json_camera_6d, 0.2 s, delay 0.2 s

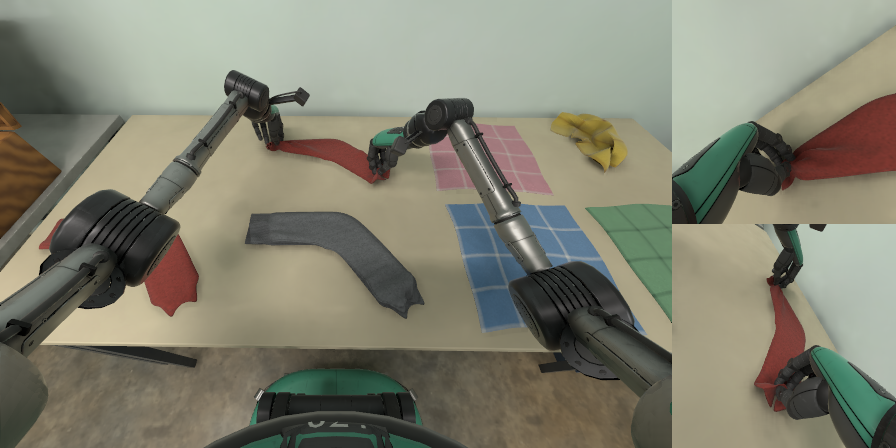R 113 -134 626, 0 57 82, -67 -61 42, 0, tips 17 47 121, 23 58 125, 4 56 124, -12 53 122, -27 54 110. L -165 -228 691, 0 57 82, 11 82 -57, 0, tips 16 -48 120, 26 -57 125, 5 -58 125, -12 -53 122, -27 -55 110. Base. Head 0 45. Camera 1236, 0 -57 -82
{"right": {"position": [0.113, -0.134, 0.626], "rotation": [-0.743, 0.549, -0.383, -0.669, -0.610, 0.424], "gripper": 0.000, "thumb": [0.017, 0.047, 0.121], "index": [0.023, 0.058, 0.125], "middle": [0.004, 0.056, 0.124], "ring": [-0.012, 0.053, 0.122], "little": [-0.027, 0.054, 0.110]}, "left": {"position": [-0.165, -0.228, 0.691], "rotation": [0.994, -0.086, 0.065, 0.108, 0.818, -0.565], "gripper": 0.000, "thumb": [0.016, -0.048, 0.120], "index": [0.026, -0.057, 0.125], "middle": [0.005, -0.058, 0.125], "ring": [-0.012, -0.053, 0.122], "little": [-0.027, -0.055, 0.110]}, "base": [0.000, 0.000, 0.000], "head": [0.001, 0.786]}

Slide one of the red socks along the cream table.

{"right": {"position": [0.110, -0.143, 0.612], "rotation": [-0.743, 0.550, -0.382, -0.670, -0.610, 0.424], "gripper": 0.000, "thumb": [0.021, 0.079, 0.101], "index": [0.019, 0.033, 0.114], "middle": [0.005, 0.045, 0.119], "ring": [-0.012, 0.052, 0.121], "little": [-0.027, 0.053, 0.110]}, "left": {"position": [-0.164, -0.237, 0.677], "rotation": [0.994, -0.086, 0.065, 0.107, 0.818, -0.566], "gripper": 0.000, "thumb": [0.021, -0.079, 0.100], "index": [0.020, -0.035, 0.115], "middle": [0.005, -0.046, 0.119], "ring": [-0.012, -0.053, 0.122], "little": [-0.027, -0.054, 0.110]}, "base": [0.000, 0.000, 0.000], "head": [0.002, 0.786]}
